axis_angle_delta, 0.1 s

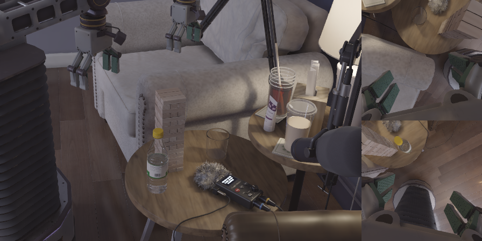R 506 47 885, 0 0 -100, 0 -100 0, 112. L 505 488 836, 0 0 -100, 0 -100 0, 112. Camera 1296 -832 1466, -44 74 -51, 84 53 4

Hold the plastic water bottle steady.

right position: 0.0 0.0 0.0; gripper: 7.2
left gripper: 9.0
